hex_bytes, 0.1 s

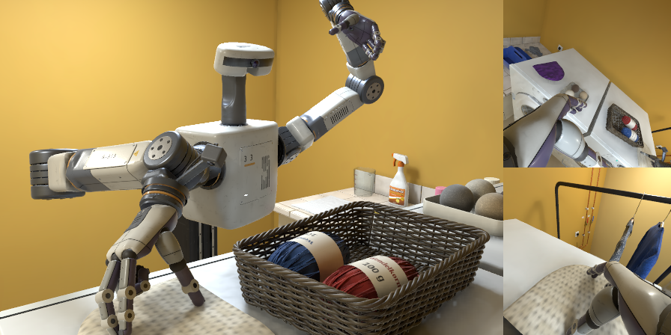R -110 308 551, 31 88 -36, -66 -7 -75, 96, tips 16 -12 123, 23 106 124, 6 106 125, -10 40 66, -21 39 60. L 258 -49 1254, -38 42 -82, -91 -30 27, 96, tips 15 12 123, 21 -106 124, 4 -106 125, -13 -107 122, -28 -104 102. Camera 1651, 0 22 98, 100 -1 0

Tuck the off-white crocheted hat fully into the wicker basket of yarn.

80080080080080080000080682F80D7E87CB80D7E77CD800800800800800800800800800800800800800000800800800800800800800800800800800800800800800
